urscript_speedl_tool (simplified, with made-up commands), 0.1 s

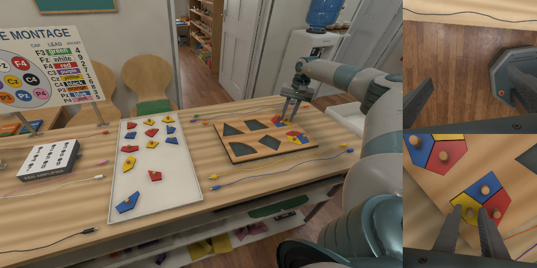R 431 515 715, 0 100 0, -87 0 50, 28. L -522 328 12, 0 100 0, 88 0 48, 128. Base. Head -29 41. Camera 556, 0 66 75, 100 0 0

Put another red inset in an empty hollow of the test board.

right: speedl(in_tool([0.056, 0.074, -0.122, 0.00, 0.00, 0.00]), a=5)
right: rq_move(199)
left: speedl(in_tool([0.000, 0.000, 0.000, 0.00, 0.00, 0.00]), a=5)
left: rq_move(0)
set_base([0.000, 0.000, 0.00])
set_head([0.00, 0.00])
